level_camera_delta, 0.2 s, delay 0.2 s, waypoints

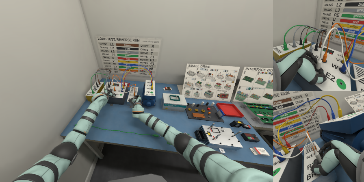R -23 544 533, -61 41 68, 74 -1 68, 10, tips 15 24 90, 15 56 92, 6 37 62. L -180 514 552, 59 60 55, 70 -3 -71, 11, tips 14 -23 91, 14 -56 91, 5 -37 63. Base. Head -7 36. Camera 602, 1 66 75, 100 -1 0

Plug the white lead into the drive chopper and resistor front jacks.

R500500500500500500501t500500500i500500500m500500500 L499493499507500495501t500500500i500500500m500500500 B500500500
